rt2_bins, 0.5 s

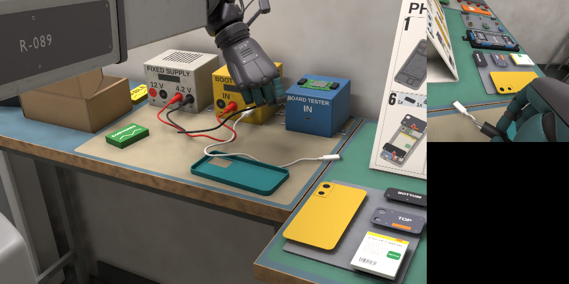R 740 -44 94, 23 -18 -96, -66 -75 -2, 0, tips 18 37 104, 19 58 104, 7 33 71, -8 29 65, -17 31 57. Base. Camera -91 -433 505, 75 48 -46, 50 -86 -8

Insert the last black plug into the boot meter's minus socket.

0 131 183 141 130 127 196 254 128 128 129 128 128 128 128 128 128 128 128 128 128 128 128 128 128 128
